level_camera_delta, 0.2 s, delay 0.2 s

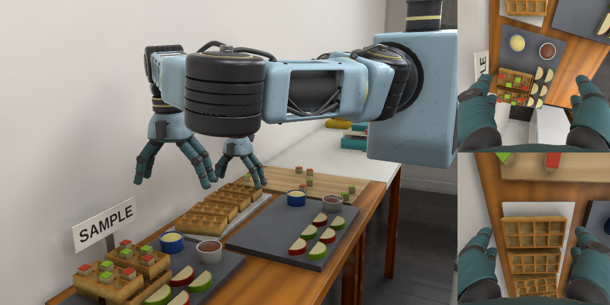R 13 418 1157, 0 100 0, 87 0 -50, 112, tips 19 -71 128, 19 70 129, -19 70 129, -19 -71 129. L -117 270 772, 0 100 0, 96 0 -29, 112, tips 19 71 128, 19 -71 128, -19 -71 128, -19 71 128. Base. Camera 1331, -1 28 96, 100 4 0

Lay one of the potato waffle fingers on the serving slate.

R501516500501499501500t500500500i500500500m500500500r500501500 L500500500t500500499i500500500m500500500r500500499 B500500500
